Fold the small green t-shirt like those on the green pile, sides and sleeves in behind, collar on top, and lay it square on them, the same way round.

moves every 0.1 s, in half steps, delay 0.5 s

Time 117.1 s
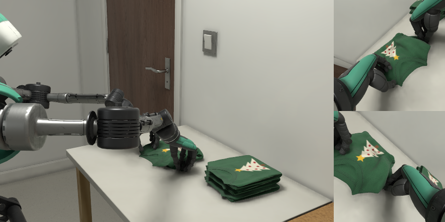C517 R512643549498600505578499562000t515539625i522552626m503549625r487547622l472549609e474572451 L482639583507600496407505463035t515478624i521429626m504429625r488428622l473426610e376597605

L500512500
hold
Lm500499501
Li499499500
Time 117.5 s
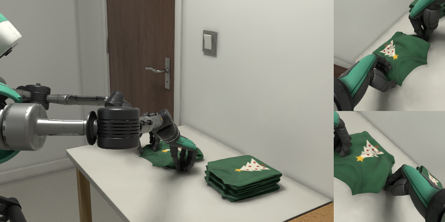C517 R512642549498600505578499562000t515539625i522552626m503550625r487547622l472549609e474572451 L482641583507600496407505463034t515478624i521429626m504429625r488428621l473426610e375598604

Lt500498500i499502499m500500501r500501500l500501500
Lt500496500i500505500m500503501r500504500l500504500
hold
Lt500496501m500504501r500504500l500504500
Lt500497501i500505500m500504501r500504500l500505500
Lt500496500i500506500m500504501r500504500l500505500
Lt500494500i500506500m500504501r500504500l500506500
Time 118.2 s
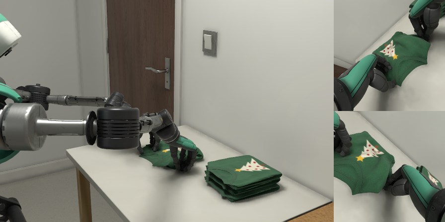C517 R512642548498600505578499562000t515539625i522552626m503550625r487547622l472549609e474572451 L483641583508600496407506463033t515477624i521430625m504430624r488429621l472426610e375599604

Lt500494500i500506500m500504501r500504500l500506500
L497512500t500495500i500506500m500504501r500504500l500506500
Lt500494499i500507499m500504500r500504500l500506500
Lt500494499i500507499m500504500r500504500l500506500
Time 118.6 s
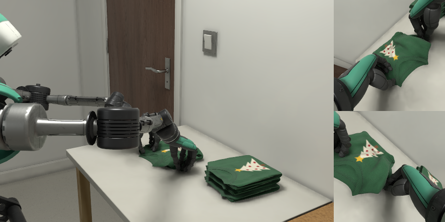C517 R512642548498600505578499562000t515539625i522552626m503550625r487547622l472549609e474572451 L483641583508600496407506464022t515472625i521436626m504435625r488435621l472433610e375599604

Lt500495500i500506500m500504501r500504500l500506499
Lt500496500i500505500m500503501r500504501l501506499
Lt500496500i500506499m500504501r500504501l501506500
Lt500494499i500506498m500498500r500504500
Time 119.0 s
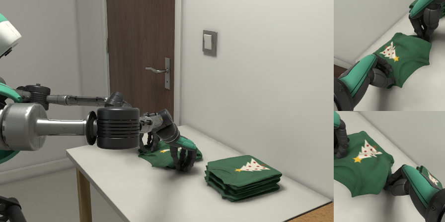C517 R512642548498600505578499562000t515539625i522552626m503550625r487547622l472549609e474572451 L483641583508600496407506464010t515466625i521443626m504440625r488440621l472441610e375599604

Lt500495500r500505500l500503500
Lt500494500r500505500
Lt500494500r500505500
Li499501500r500501500l500498500
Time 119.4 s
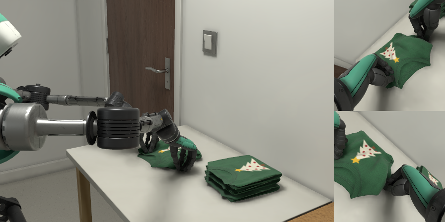C517 R512642548498600505578499562000t515539625i522552626m503550625r487547622l472549609e474572451 L483641583508600496407506464001t515462625i521448626m504444625r488444622l472447609e375599604

Lt501485494i498507497m500501500r500502499
Lt503471487i497516493m500506499r501504498l500501500
Lt505462480i497522489m500509497l500501500
Lt506465482i496521490
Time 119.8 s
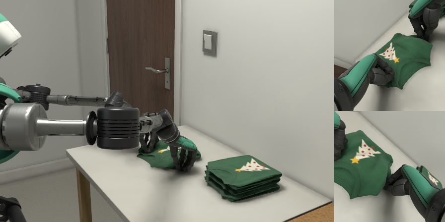C517 R512642548498600505578499562000t515539625i522552626m503550625r487547622l472549609e474572451 L483641583508600496407506464000t515460626i522450625m504445624r488449622l472451609e376599604

Lt505474485i495516492
hold
Li497518491
hold
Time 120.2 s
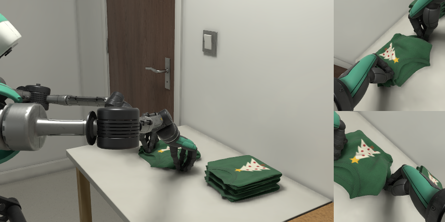C517 R512642548498600505578499562000t515539625i522552626m503550625r487547622l472549609e474572451 L483641583508600496407506464000t513450623i524452625m504446623r488451621l472450609e376599604

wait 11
L498506501t506478488i498516492m501505498r500499500l500499500
L500502503t504496497i499502498m501498500r499491501l497491501
L500496503t503521503i501486501m500490501r499483502l499483501
L500490503t503526503i501480501m500489501r499480502l500481500
L501486502i501478502m500489502r500484500l501488499
L503486500t503522503i500484502m501489501r500488499l501493499
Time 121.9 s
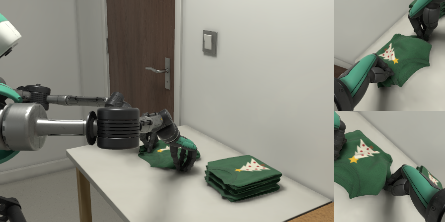C517 R512642548498600505578499562000t516539625i522552626m503550625r487547622l472549609e474572451 L483641583508600496407506464000t512446621i521453625m503446623r488453620l472451609e376599604

L503486500i499494500m501494501r500496500l501495500
L501488502
L501490504500498500500
L497490507500496500500r500501500
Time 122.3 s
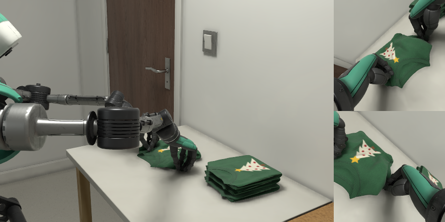C517 R512643549498600505578499562000t515539625i522552626m503549625r487547622l472549609e474572451 L482639584507600496407505463016t515467624i522436625m503435625r487433622l471432610e376598605

L497486512500494500500
L495486516501492502500
L490488524501490502500
L487488529501490502500
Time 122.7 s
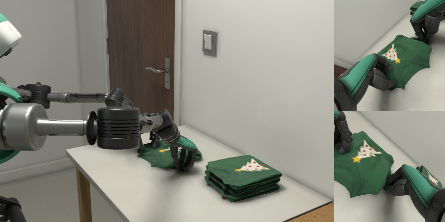C517 R512642549498600505578499562000t516539625i522552626m503549625r487547622l472549609e474572451 L483637584507600496407505463032t515476624i521430625m504429626r487429622l472427610e376597605

L484492536501492502500
L482494540501492502500
L482498543500490503500e479490515
L481500541498492501500
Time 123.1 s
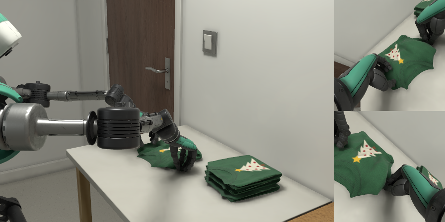C517 R512643549498600505578499562000t516539625i522552626m503549625r487547622l472549609e474572451 L481634587507600497409505458032t515476624i521430625m504429626r487429622l472427610e375596606

L482502540500494500500
L485502533501494502500
L490502520
hold
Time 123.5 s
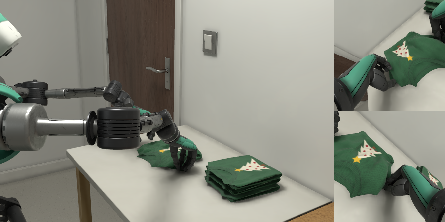C517 R512643549498600505578499562000t516539625i522552626m503549625r487547622l472549609e474572451 L477632596506600497413504452032t515476624i521430625m504429626r487429622l472427610e371594608

hold
hold
L512502499500504500500
L519506499500506500500
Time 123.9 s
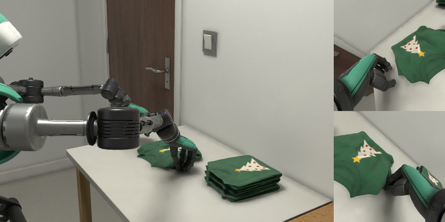C517 R512642549498600505578499562000t516539625i522552626m503549625r487547622l472549609e474572451 L474633602505600498415503448032t515476624i521430625m504429626r487429622l472427610e368594610

L524510500500508500500
L526512498500510500500
L526514498501512502500
L522518499501514502500
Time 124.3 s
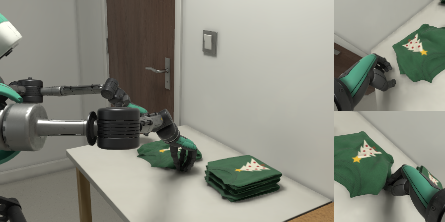C517 R512642549498600505578499562000t516539625i522552626m503549625r487547622l472549609e474572451 L474633603505600498414503448032t515476624i521430625m504429626r487429622l472427610e368594610

L516520501503512500500
L512520499502512499500
L507518500500510500500
L503516498500508500500
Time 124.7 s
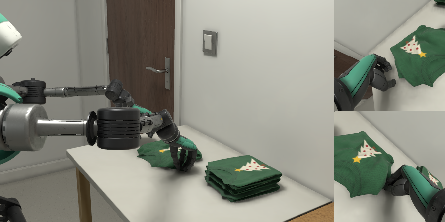C517 R512643549498600505578499562000t516539625i522552626m503549625r487547622l472549609e474572451 L480635602504600497410503456032t515476624i521430625m504429626r487429622l472427610e372595608

L504512495
L505506489
L505502486
L505500484
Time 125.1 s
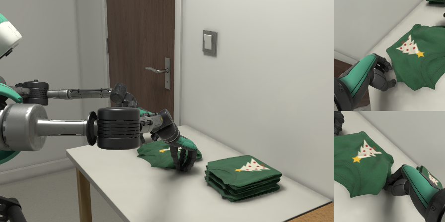C517 R512643549498600505578499562000t516539625i522552626m503549625r487547622l472549609e474572451 L483639602504600498407503463032t515476624i521430625m504429626r487429622l472427610e374596607

L505500484
L505502486
L504504492
L502506496
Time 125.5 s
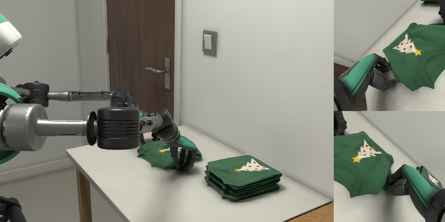C517 R512643549498600505578499562000t516539625i522552626m503549625r487547622l472549609e474572451 L483641601504600498406503465032t515476624i521430625m504429626r487429622l472427610e375597606

L500506500
L500506500
hold
Li500499500
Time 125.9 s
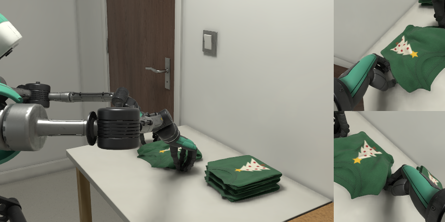C517 R512643549498600505578499562000t516539625i522552626m503549625r487547622l472549609e474572451 L485641598504600498406503465032t515476624i521430625m504429626r487429622l472427610e376597605

Lt501501500
hold
hold
hold
hold
hold
Li501498501
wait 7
Li499498501
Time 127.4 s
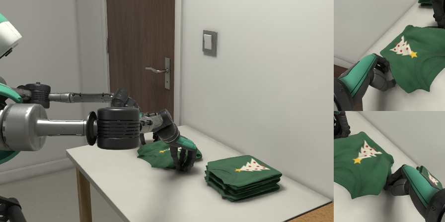C517 R512642548498600505578499562000t516539625i522552626m503549625r487547622l472549609e474572451 L485642598504600498406503465032t515477624i521430626m504429626r487429622l472427610e376597605

hold
Li499498500
Li500498500
hold
hold
hold
Lt499500500
hold
Li501498500
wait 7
L496486501t500504501i500494500m500496500r500496500l500496500e497488507
L494468502502502499500t500505501
L495458496502502496500t500504500
L493462490500502497500i499500500
L494468485500502497500t500500499i500502500
L493476480502502496500i500502500
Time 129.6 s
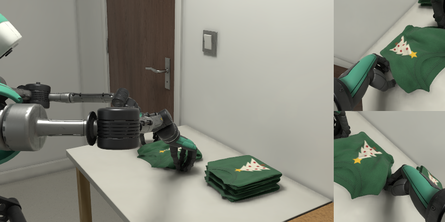C517 R512643548498600505578499562000t516539625i522552626m503549625r487547622l472549609e474572451 L484642598504600498406503465033t515477624i521429625m504429626r487429622l472427610e376596605

L492490471502502496500
L493502466500500497500
L495512469500500497500
L497520475501502494500
